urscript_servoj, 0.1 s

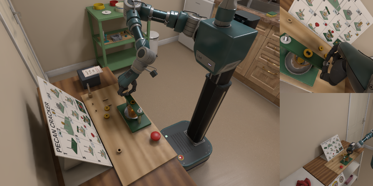R joints 104 40 -115 124 -132 69 -88, 503 -62 119, 4 -3 -100, 100 7 4, 8, tips 18 30 107, 19 61 109, 7 45 65, -10 41 57, -22 41 52. Torso joints 719. Base. Camera 728 528 746, -32 -64 -70, -90 44 2
servoj([1.8163, 0.7048, -2.0153, 2.1688, -2.3055, 1.2036, -1.5331])
rq_move(233)
set_thumb([0.018, 0.030, 0.107])
set_index([0.019, 0.061, 0.109])
set_middle([0.007, 0.045, 0.065])
set_ring([-0.010, 0.041, 0.057])
set_little([-0.022, 0.041, 0.052])
set_torso([0.719])
set_base([0.000, 0.000, 0.0000])

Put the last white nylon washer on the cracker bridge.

servoj([1.8030, 0.7053, -2.0213, 2.1683, -2.3254, 1.2010, -1.5248])
rq_move(255)
set_thumb([0.018, 0.032, 0.106])
set_index([0.019, 0.055, 0.106])
set_middle([0.007, 0.044, 0.065])
set_ring([-0.010, 0.042, 0.057])
set_little([-0.021, 0.041, 0.052])
set_base([0.000, 0.000, 0.0001])
